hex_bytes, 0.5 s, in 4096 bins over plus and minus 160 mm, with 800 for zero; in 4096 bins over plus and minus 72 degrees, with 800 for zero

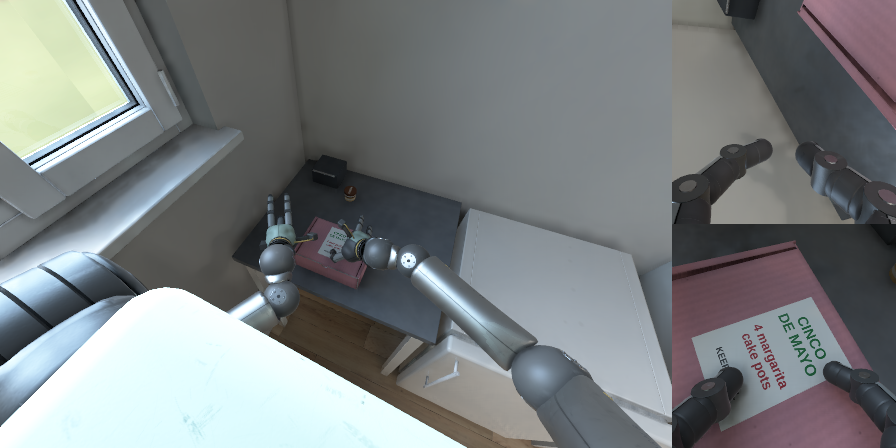R 20 690 455, -37 72 59, 71 -20 68, 57, tips 0 -39 145, 23 103 129, 0 36 147, -23 103 129. L -159 629 467, -14 57 81, 8 82 -57, 16, tips 0 18 145, 23 -101 130, 0 -16 147, -23 -103 129. Base. Head 26 52. Camera 783, 0 79 61, 100 0 0

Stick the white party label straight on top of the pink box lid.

85184C55C8008008005A28007987FA800800800800893801800800800800800806800800800A1D8008DC80080080080080072E7FF800800800800800800800800
